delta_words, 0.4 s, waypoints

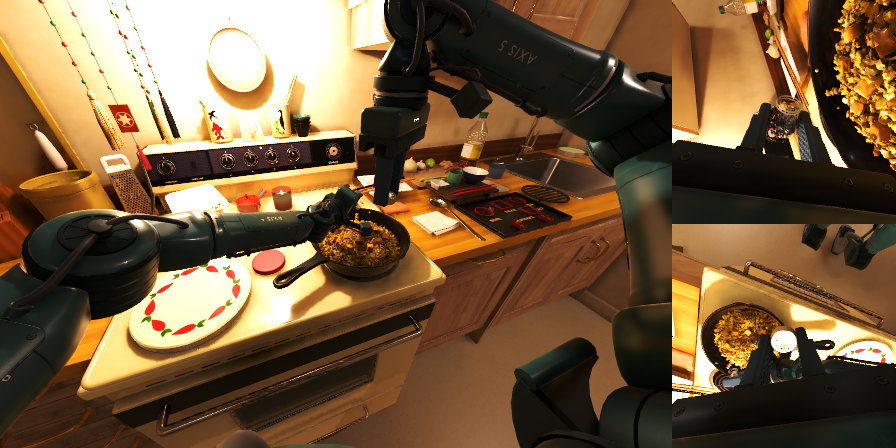R 78 154 315, 0 100 1, -59 0 -81, 28. L 52 296 557, 44 21 87, -46 89 2, 32. Base. Head -20 34. Camera 434, 0 56 83, 100 0 0

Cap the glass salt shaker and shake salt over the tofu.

R right 0 close 9 L right 33 near 19 tipaway 2 cw 1 tipleft 3 close 11 B500500500
